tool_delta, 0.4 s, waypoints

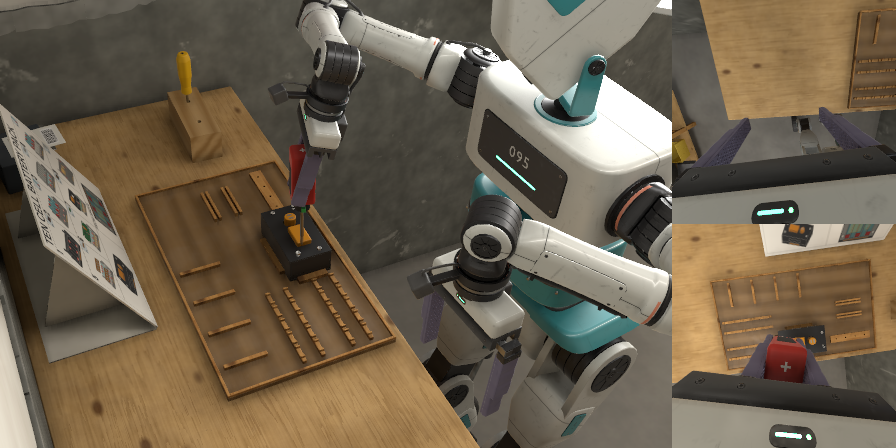R -25 931 1115, -23 97 -4, -16 1 99, 42. L 208 893 703, 0 100 0, -50 0 86, 128. Base. Camera 1154, 3 67 74, 100 -5 0

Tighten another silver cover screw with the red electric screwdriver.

R502499511500501502490 L500500500 B500500500
